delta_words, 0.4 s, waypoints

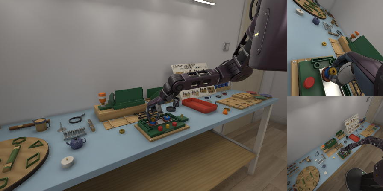R 46 298 604, 0 100 -1, -92 1 40, 16, tips 11 27 104, 20 56 105, 5 54 105, -8 34 48, -18 34 43. Base. Camera 355, 0 29 96, 100 1 0

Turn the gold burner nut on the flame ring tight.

R left 1 away 1 tipaway 1 cw 22 open 5t500496500i500504500m500504500r500499500l500499500 B500500500
